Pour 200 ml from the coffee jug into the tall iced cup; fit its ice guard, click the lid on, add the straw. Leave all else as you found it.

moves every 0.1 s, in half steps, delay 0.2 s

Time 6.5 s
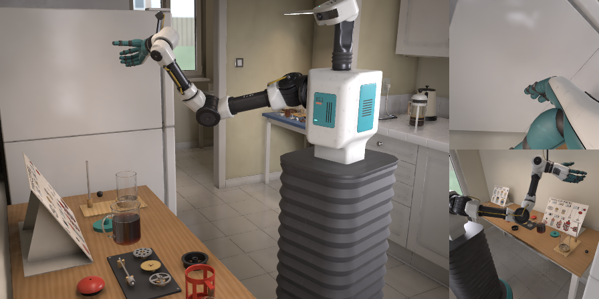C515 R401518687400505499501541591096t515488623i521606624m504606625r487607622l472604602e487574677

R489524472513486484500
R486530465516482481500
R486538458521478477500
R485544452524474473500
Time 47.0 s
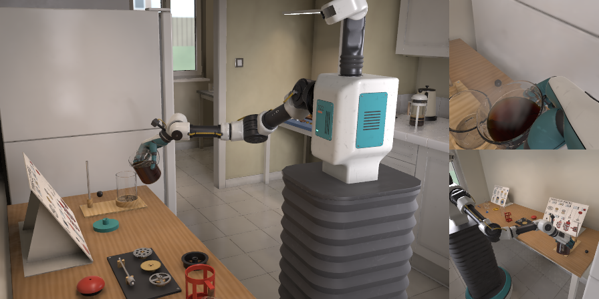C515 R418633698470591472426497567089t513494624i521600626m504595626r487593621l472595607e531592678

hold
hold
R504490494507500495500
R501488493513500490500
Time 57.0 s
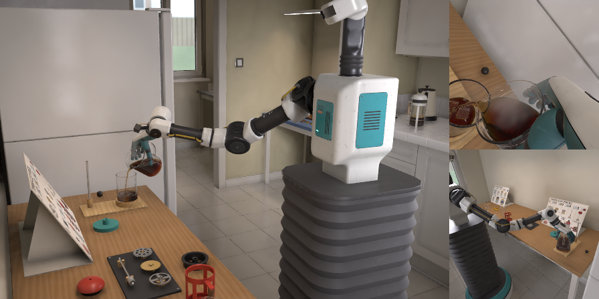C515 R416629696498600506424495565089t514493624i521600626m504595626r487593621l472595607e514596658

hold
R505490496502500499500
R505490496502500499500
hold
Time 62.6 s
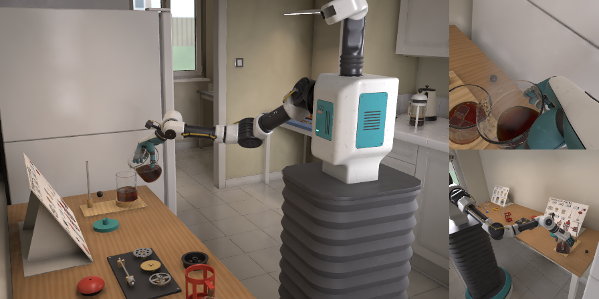C515 R418633697480597484425496566089t513494624i520600626m504595626r487593621l472595607e526594672

hold
hold
hold
hold
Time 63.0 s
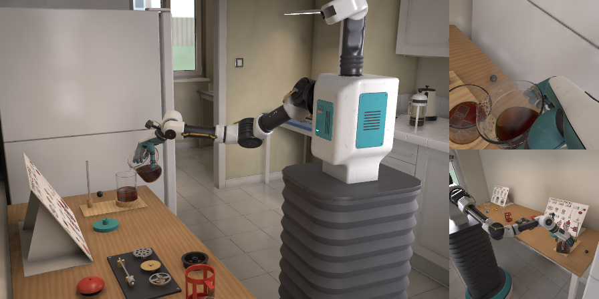C515 R418633697480597484425496566089t513494624i520600626m504595626r487593621l472595607e526594672

hold
hold
hold
R514490499496490501500
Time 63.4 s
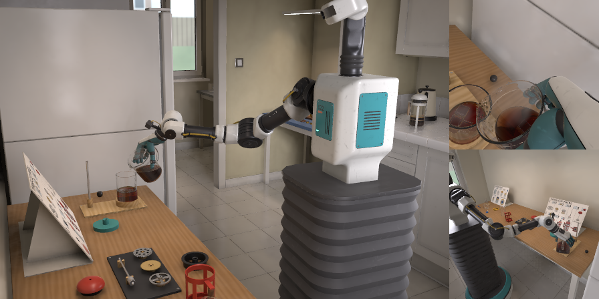C515 R418633697480597484425496566089t513494624i520600626m504595626r487593621l472595607e526595672

R525486499490480502500
R534482499486472503500
R538480498484468504500
R538480498483466505500
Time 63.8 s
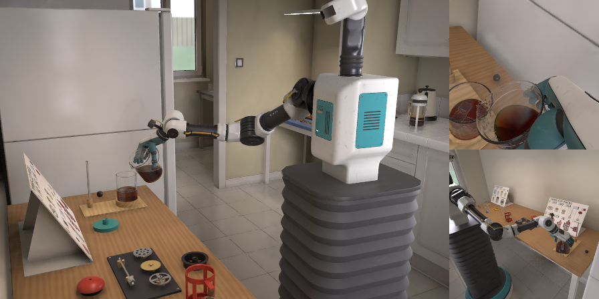C515 R420632697481596478420498560089t513494624i520600626m504595626r487593621l472595607e531589680

R537478496483466505500t504536501i500483502r500501500
R536478494483466505500
R536480494484468504500
R537480496484468504500i500483502r500499500
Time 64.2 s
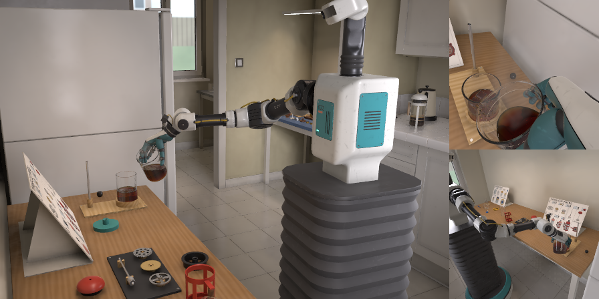C515 R427630696485592463408501539089t513494624i520600626m504595626r487593621l472595607e538574690

R537480496484468504500
R538480491483466505500
R539482484482466503500
R542486475482466503500
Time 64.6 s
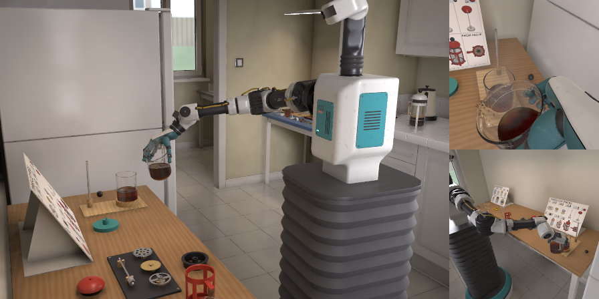C515 R434627695492586450402501518089t513494624i521600626m504595626r487593621l472595607e537567692

R544490465481466501500
R550494452483466500500
R553498438482466499500
R556504426483468496500
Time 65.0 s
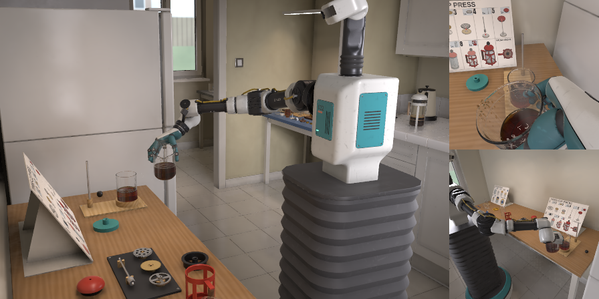C515 R441626690503579439400500494089t513494624i521600626m504595626r487593621l472595607e536569691

R556508415484468493500
R558510408486470493500
R555510407486470493500
R555510407486470493500
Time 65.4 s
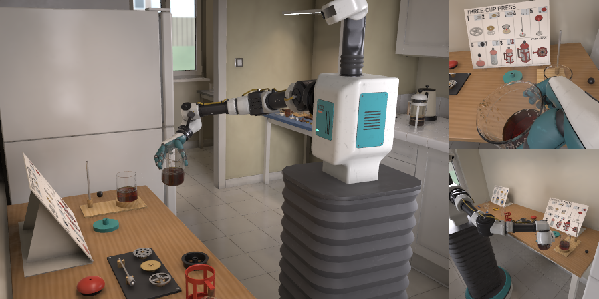C515 R452628674520571433404501472089t513494624i521600626m504595626r487593621l472595607e538568692

R554510409484470493500
R552510415486472493500
R546510421487476494500
R537506436490480496500
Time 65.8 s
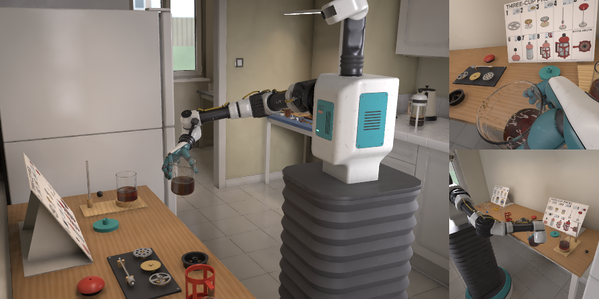C515 R463631656537563432412501453089t513494624i521600626m504595626r487593621l472595607e539573691

R526502453492486497500t506536501i499483502r500501500
R514498475497492499500
R507496491
Ri500483502r500498500
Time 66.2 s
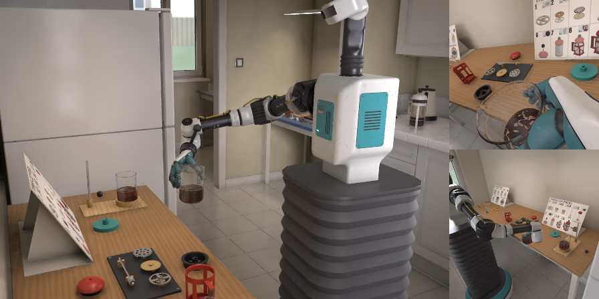C515 R470633645548557433419500442089t513494624i520600626m504595626r487593621l472595607e540578690

hold
hold
Ri500483502r500501500
hold
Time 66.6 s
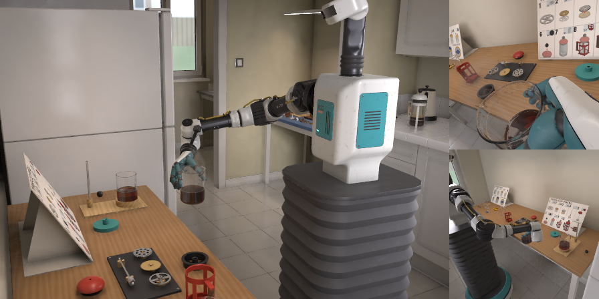C515 R470633644548558434419500441089t513494624i520600626m504594626r487593621l472595607e540578690

R501496497
hold
R501496497i500483502r500499500
hold
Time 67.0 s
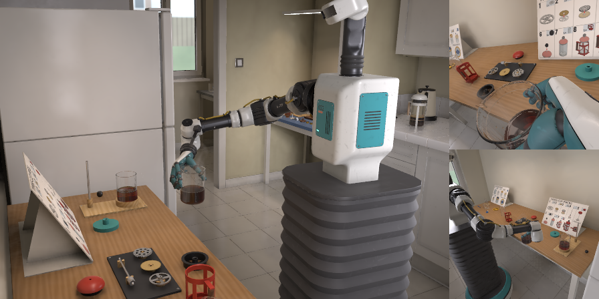C515 R470633644548558434419500441089t513494624i520600626m504594626r487593621l472595607e540578690

hold
B500500501
B499498503
B498495507
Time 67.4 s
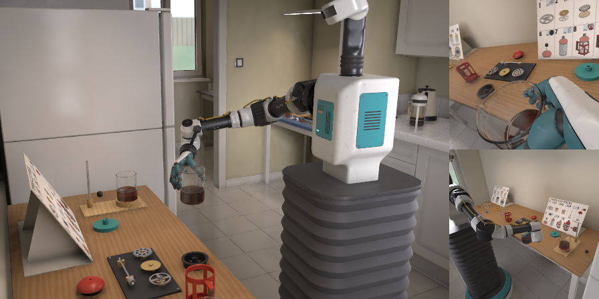C515 R470634644548558434419500441089t513494624i520600626m504594626r487593621l472595607e540578690

B496492510
B495490514
B494487518
B493484521
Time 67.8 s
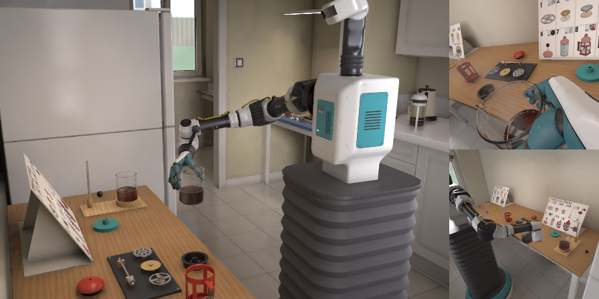C515 R469634644550558435420500439089t513494624i520600626m504594626r487593621l472595607e537578691

B492482524
B491480527
B490478531
B489476534
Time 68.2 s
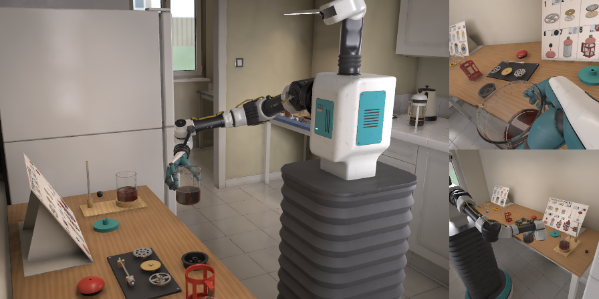C515 R465634644554558438425500434089t513494624i520600626m504594626r487593621l472595607e530578695

B487473537
B487471539
B486469542
B486468544
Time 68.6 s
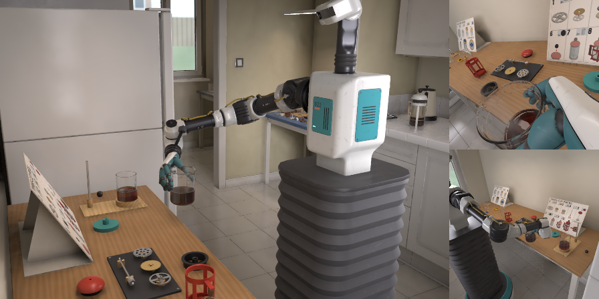C515 R460634642560558444432500427089t513494624i520600626m504594626r487593621l472595607e518578701

B485466546
B485464548
B484463550
B484463551
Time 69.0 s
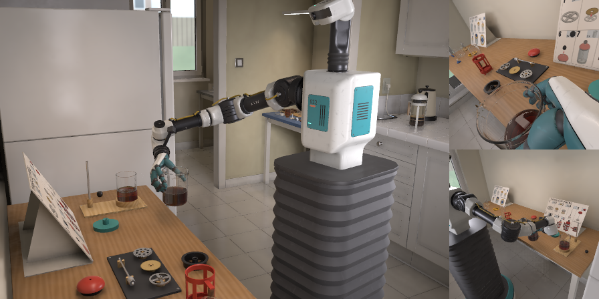C515 R453634640567558453442500419089t513494624i520600626m504594626r487593621l472595607e502578706

B483461553
B483460553
Rt504536501i499483502m501495500r500501500 B482460554
B483460555
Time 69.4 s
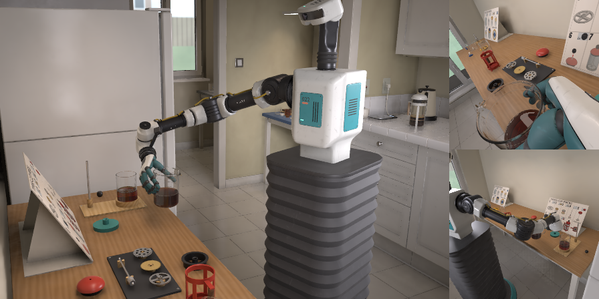C515 R445633636573558463455500411089t513494624i520600626m504595626r487593621l472595607e484578709

B483459556
Ri500483502r500499500 B482459556
B482459555
B483459555
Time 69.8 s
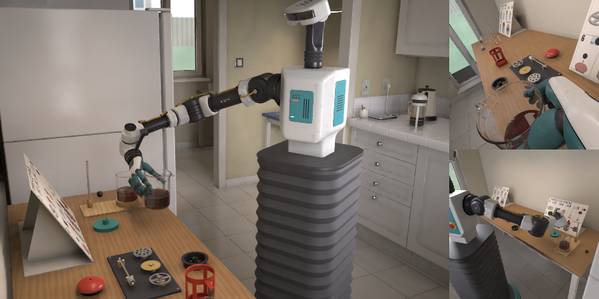C515 R438633631578558476470500405089t513494624i520600626m504595626r487594621l472595607e464578709

B483460554
B483461554
B483462552
B484462551
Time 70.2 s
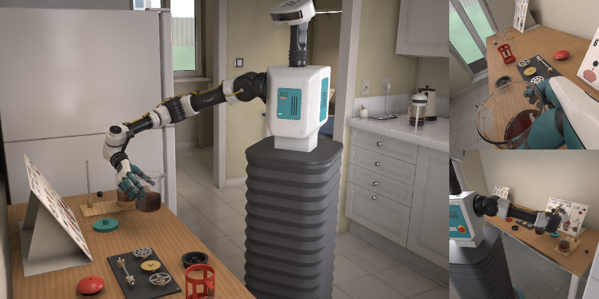C515 R431634624581558488486500401089t513494624i520600626m504595626r487593621l472595607e445578705

B484463550
B485465547
B485467545
B486469543
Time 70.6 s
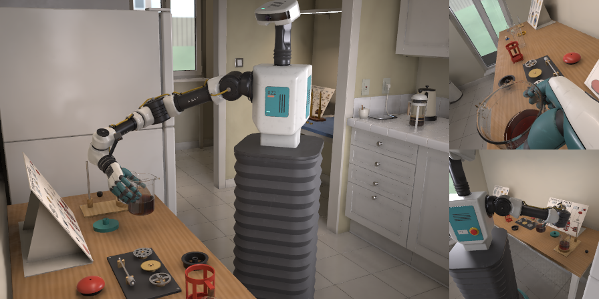C515 R426634618582558501501500400089t513494624i520600626m504595626r487593621l472595607e428578700

Rt506536501i499483502 B487470541
B488472538
B488474536
B489476533
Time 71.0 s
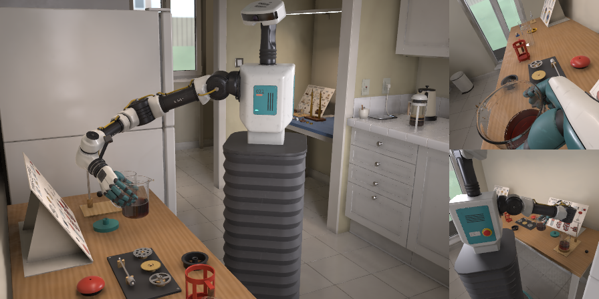C515 R423633611581558511513500401089t513494624i520600626m504594626r487593621l472595607e415578693

B490478529
B492481526
B493484523
B493486520
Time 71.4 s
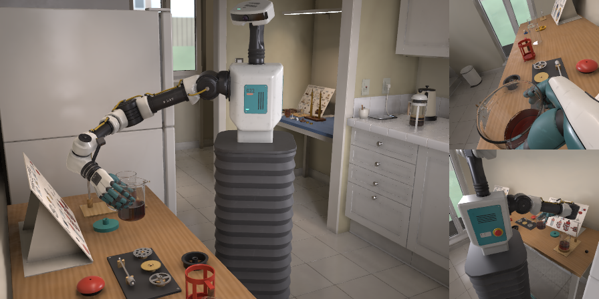C515 R421634606580558518522500403089t514494624i520600626m504594626r487593621l472595607e406578688

B494488516
B496491513
B497494509
B498496505
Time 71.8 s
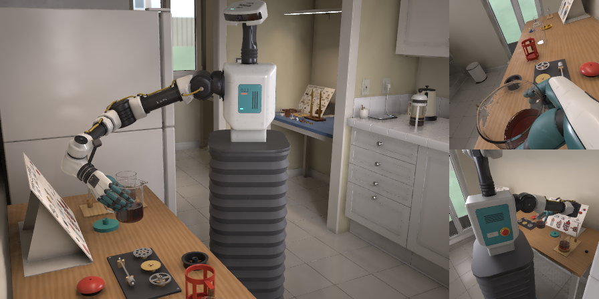C515 R420634603578558523528500404089t514494624i520600626m504594626r487593621l472595607e401578684

hold
hold
R504516500
R506536500t504536501i500483502
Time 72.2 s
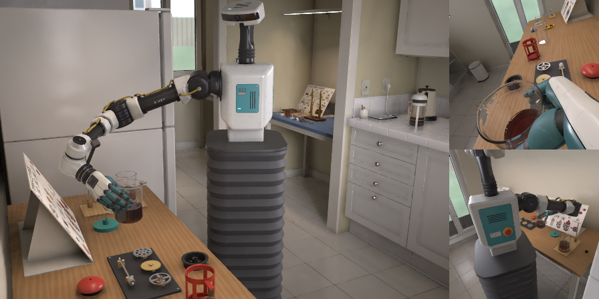C515 R420634602578558524529500404089t514494624i520600626m504594626r487593621l472595607e400578684

R506550500
R504548499
R504546500
R504540500
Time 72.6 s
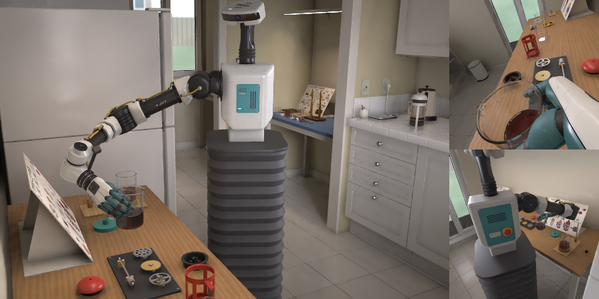C515 R421642602578557524529500404089t513494624i520600626m504594626r487593621l472595607e404588682

R503532501
R503518501
R503506501
hold
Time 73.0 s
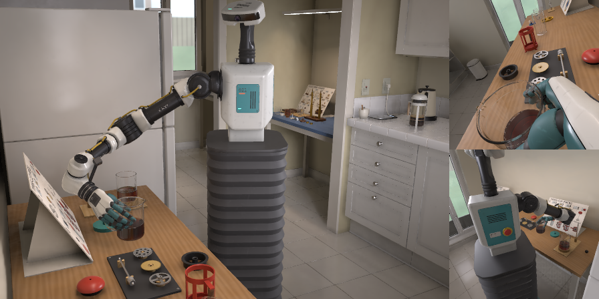C515 R421650602578557524529500404089t513494624i520600626m504595626r487593621l472595607e408594680

hold
hold
R503496501
R503500501t504527502i500491502m500496500r500501500
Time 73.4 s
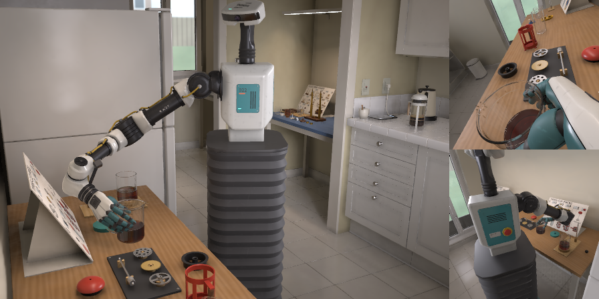C515 R421651602578558524529500404089t513494624i520600626m504594626r487593621l472595607e409595679

Rt501509502i500496501m500499500r500501500
Rt499499500i500501500m500501500l500501500
Rt499497500i500503499m500503500r500503500l500503499
Rt499497499i500505498m500505500r500505500l500505498
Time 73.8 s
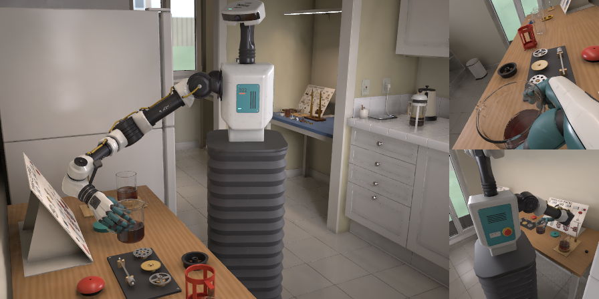C515 R421651602578558524529500404091t514492624i520601626m504595626r487594621l472595607e409595679

Rt501489494i500516491m500517495r500516497l500517490
Rt502486492i501520487r500516496
Rt502490494i501516489m500512495r500514496
R500494500t501497498i501504497m500507497r500509496l500505496
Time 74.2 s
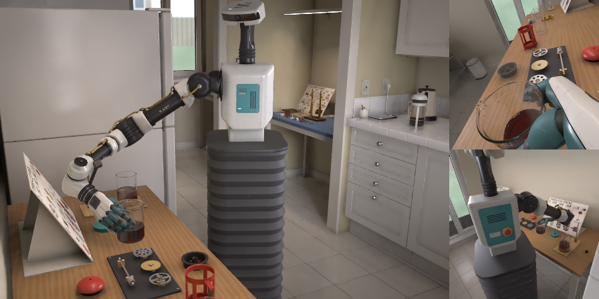C515 R421651602578558524529500404096t514483620i520611621m504607623r487605620l472607601e409595679

R492476497i500496504
R483456494t500499500i500501500m500503499r500504498l500502498
R477438492t500504502i500498501m500499500
R477430492t500500499i500498501m500501499
